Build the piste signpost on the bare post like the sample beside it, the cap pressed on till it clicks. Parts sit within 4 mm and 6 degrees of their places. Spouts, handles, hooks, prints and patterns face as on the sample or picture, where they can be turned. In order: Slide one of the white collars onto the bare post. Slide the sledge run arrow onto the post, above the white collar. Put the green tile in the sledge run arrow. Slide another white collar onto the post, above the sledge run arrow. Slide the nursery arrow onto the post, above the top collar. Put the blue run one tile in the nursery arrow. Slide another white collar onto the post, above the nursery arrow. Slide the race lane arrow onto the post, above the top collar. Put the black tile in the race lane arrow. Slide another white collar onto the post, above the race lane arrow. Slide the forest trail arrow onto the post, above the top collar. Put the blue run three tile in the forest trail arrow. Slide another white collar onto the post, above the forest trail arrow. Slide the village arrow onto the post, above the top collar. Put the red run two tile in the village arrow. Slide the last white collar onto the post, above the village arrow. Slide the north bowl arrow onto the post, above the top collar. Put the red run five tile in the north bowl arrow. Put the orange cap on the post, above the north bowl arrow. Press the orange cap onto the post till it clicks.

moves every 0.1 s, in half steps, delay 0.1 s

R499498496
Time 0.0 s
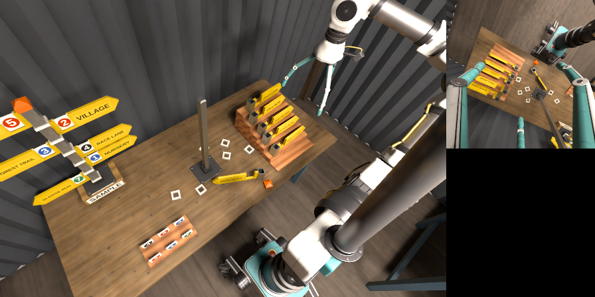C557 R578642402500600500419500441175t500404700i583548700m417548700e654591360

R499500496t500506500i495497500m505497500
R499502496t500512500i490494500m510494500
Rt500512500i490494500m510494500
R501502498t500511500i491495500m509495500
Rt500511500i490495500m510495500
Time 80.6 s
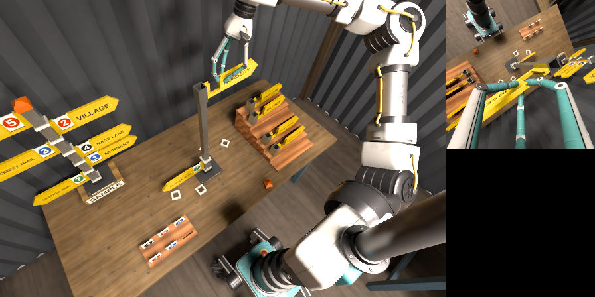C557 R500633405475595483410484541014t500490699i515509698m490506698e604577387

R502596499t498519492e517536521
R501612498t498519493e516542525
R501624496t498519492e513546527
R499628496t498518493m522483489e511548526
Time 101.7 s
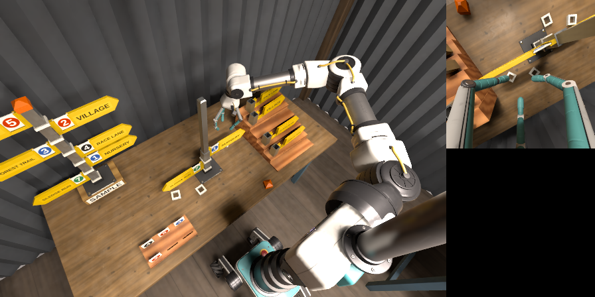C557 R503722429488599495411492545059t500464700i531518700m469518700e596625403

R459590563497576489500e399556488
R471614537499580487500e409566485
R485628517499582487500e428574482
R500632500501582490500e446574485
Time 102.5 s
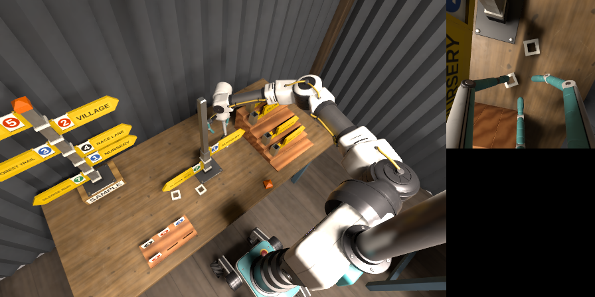C557 R501757437498600499471501596059t500464700i531518700m469518700e576643399

R509552490503522497500
R505528495
hold
hold
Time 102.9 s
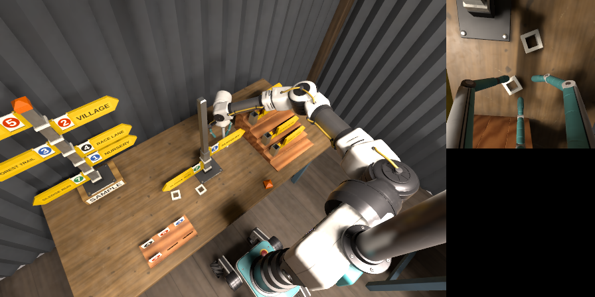C557 R502764436500600500481500598059t500464700i531518700m469518700e574647398

hold
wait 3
R501508496
R501520496
R501534496501500498500
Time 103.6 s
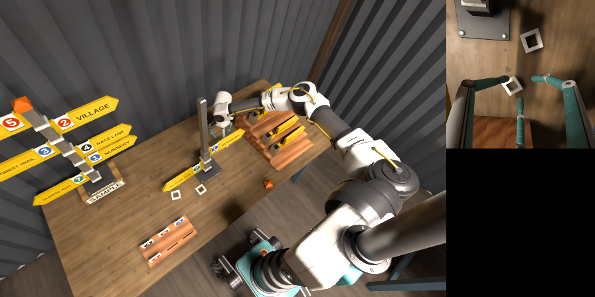C557 R502765436500600500481500598059t500464700i531518700m469518700e574648397

R501540496t500503500i497498500m502498500
R501536498t500509500i495497500m507496500
R501530498t500511500m509495500
Rt500505500i495497500m505498500
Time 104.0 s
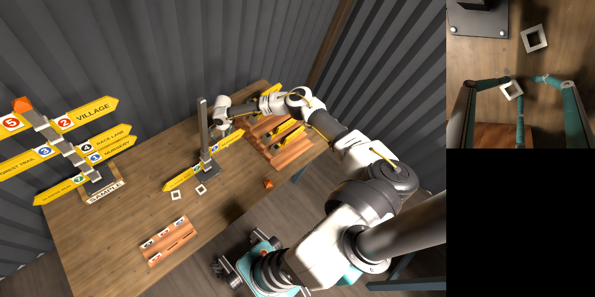C557 R502771436501600500481500598048t500471700i527515700m473516700e572652396

R501508498i498499499m501498499
Rt500505498i494497498m506494498
Rt500510497i490495497m511491496
Rt500509498i491495498m511491497
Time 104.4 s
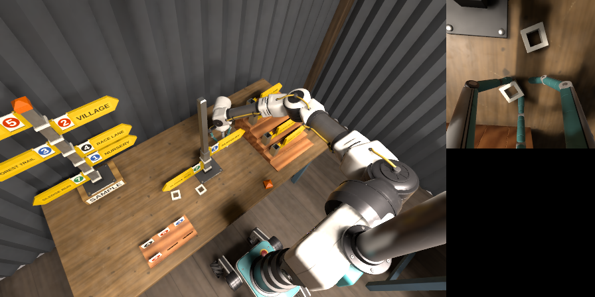C557 R502772436501600500481500598042t500472699i520512698m474517699e571653395

hold
Rm509490498
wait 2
R501486496
R499468498m508489498
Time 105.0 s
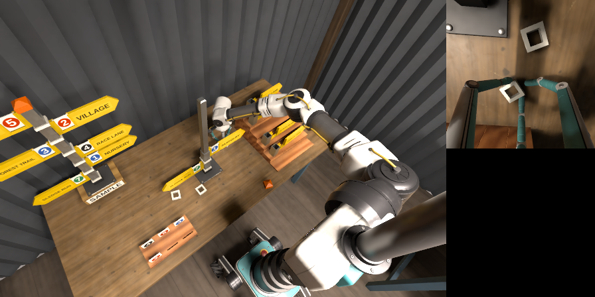C557 R502772436501600500481500598037t500472699i515509697m476517699e571653395

R489444501499498502500e502468509
R477420508499494502500e494456507
R460398510499488502500
R450384509498484499500
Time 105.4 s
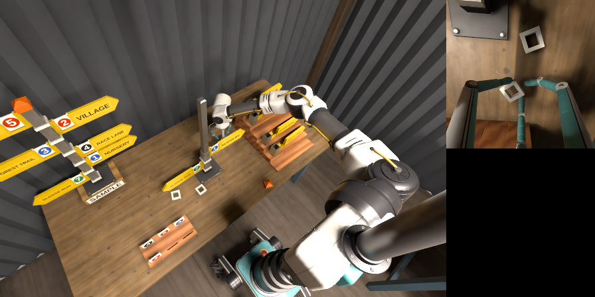C557 R500764437500600500479500598037t500472699i515509697m476517699e572647397

R443372505498478499500m508488497
R442366500498474501500
R445364495499472502500e472440496
R448362492499472502500e473436494
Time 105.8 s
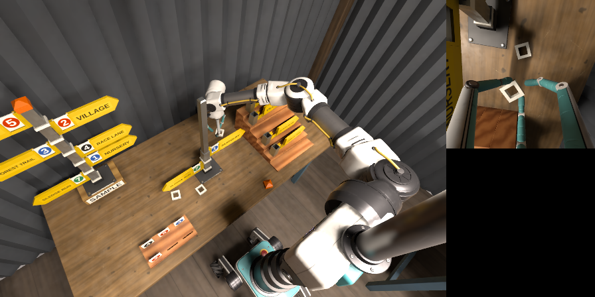C557 R492745438499600499468501595037t500472699i515509697m475517699e568638397

R450360486500472500500e472432490
R452360480498472499500e470436487
R457360475498472499500
R460360472498472499500
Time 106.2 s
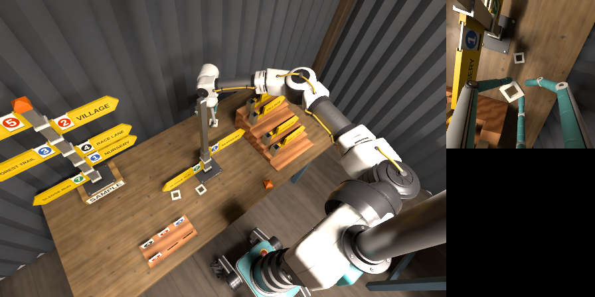C557 R484724436499600499454501589037t500472699i515509697m475517699e564627396

R461358468499472502500
R464358465500472500500e482436482
R467360462500472500500m507488497e482434484
R470360460500472500500e479436478
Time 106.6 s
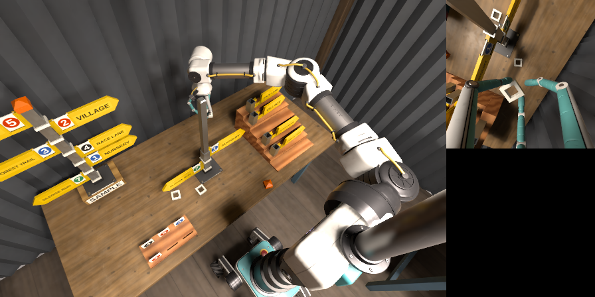C557 R478703432499600498441501581037t500472699i515509697m475517699e562617394

R471360455500472500500e484438477
R476362454500472500500e480438476
R479362450500472500500
R480362445502472501500
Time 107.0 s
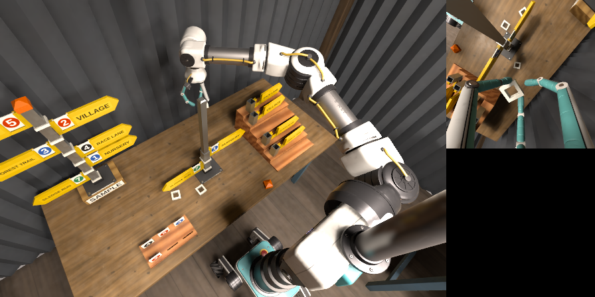C557 R473681426498600498430500571038t500472699i515509697m474516699e560606390

R484364439502474499500
R489366437502474499500
R492368431501474498500e488438468
R496370426501474498500e493436467
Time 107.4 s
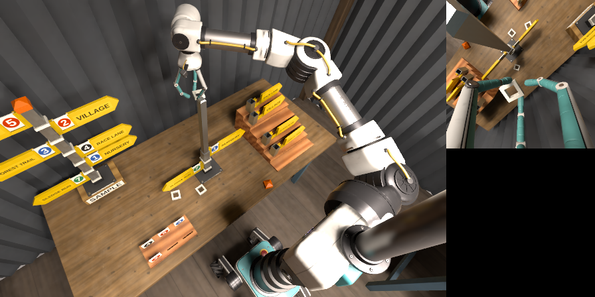C557 R471661417499600499420500560038t500472699i515509697m474516699e558597386

R502374419501474498500e498436468
R510380413502474499500e510440474
R518392405502476499500e518444480
R523408403501478498500e528450483
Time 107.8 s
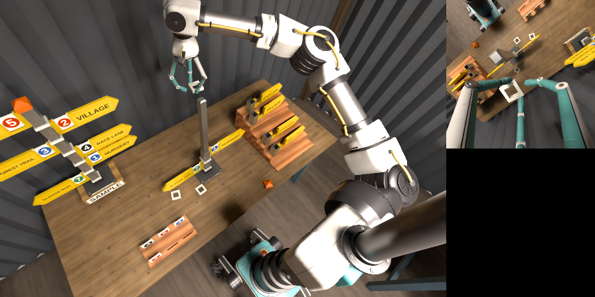C557 R471641405499600500412500548038t500472699i515509697m474516699e560586382

R530438407501484498500
R532468417501488498500
R527496441
R517512461
